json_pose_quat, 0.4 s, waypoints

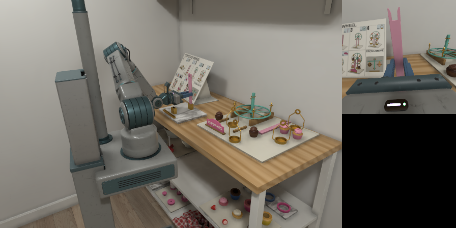R 469 436 977, 99 14 1, 14 -99 0, 23. Base. Camera -108 -881 1464, 30 87 -39, 94 -35 -5
{"arm": {"position": [0.469, 0.436, 0.977], "rotation": [0.049, -0.702, -0.050, -0.708], "gripper": 0.023}, "base": [0.000, 0.000, 0.000]}

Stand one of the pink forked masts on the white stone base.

{"arm": {"position": [0.469, 0.436, 0.975], "rotation": [0.050, -0.703, -0.050, -0.708], "gripper": 0.035}}
